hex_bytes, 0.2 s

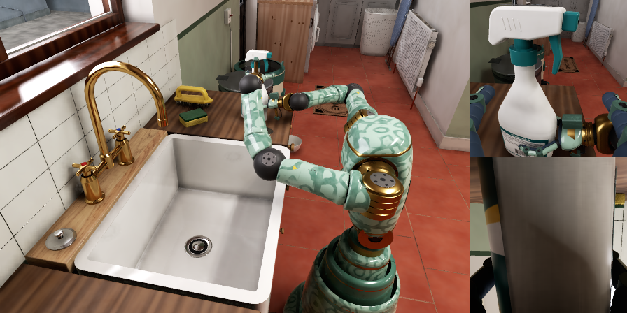R 76 562 1163, -88 25 39, -41 0 -91, 50, tips 0 -31 96, 0 30 97. L 85 405 1080, 23 14 96, 97 0 -24, 78, tips 0 45 96, 0 -44 97. Camera 1523, 0 57 82, 100 0 0

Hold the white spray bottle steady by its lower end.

81E8237936E87FF7B69368008008008008008008008008008008008000F9800800800800800800
